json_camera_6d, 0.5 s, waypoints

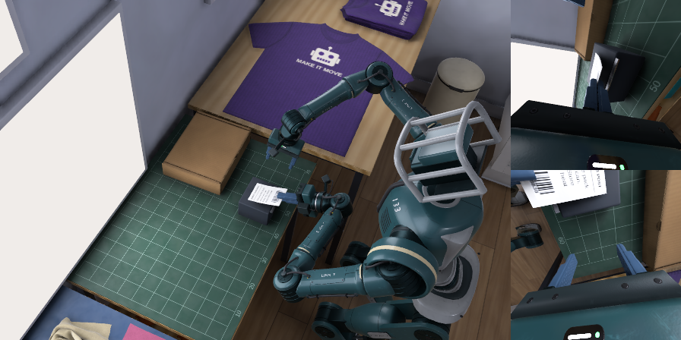R 83 -33 1865, -17 56 81, -91 -41 9, 74. L 86 88 1796, -87 -10 49, 29 70 65, 0. Base. Camera 1579, 6 -61 -79
{"right": {"position": [0.083, -0.033, 1.865], "rotation": [-0.381, 0.725, -0.573, -0.909, -0.406, 0.092], "gripper": 0.074}, "left": {"position": [0.086, 0.088, 1.796], "rotation": [0.408, -0.707, 0.578, 0.286, 0.700, 0.654], "gripper": 0.000}, "base": [0.000, 0.000, 0.000]}

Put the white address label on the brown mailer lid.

{"right": {"position": [0.083, -0.033, 1.865], "rotation": [-0.381, 0.725, -0.573, -0.909, -0.406, 0.092], "gripper": 0.074}, "left": {"position": [0.079, 0.071, 1.780], "rotation": [0.408, -0.705, 0.580, 0.335, 0.706, 0.624], "gripper": 0.000}, "base": [0.000, 0.000, 0.000]}
